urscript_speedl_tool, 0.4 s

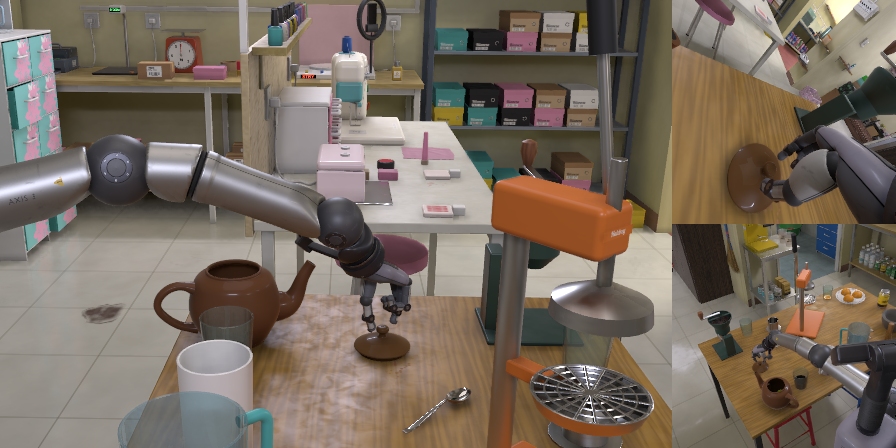R 75 497 1061, 0 100 0, 80 0 60, 18, tips 13 18 105, 13 61 105, 5 36 62, -8 34 55. Camera 548, 0 31 95, 100 -1 0

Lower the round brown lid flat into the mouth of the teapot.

speedl(in_tool([0.000, -0.001, 0.022, 0.00, 0.00, 0.00]), a=5)
rq_move(208)
set_thumb([0.000, 0.004, -0.001])
set_index([0.000, -0.002, -0.001])
set_middle([0.000, 0.000, 0.000])
set_ring([0.000, 0.000, 0.000])
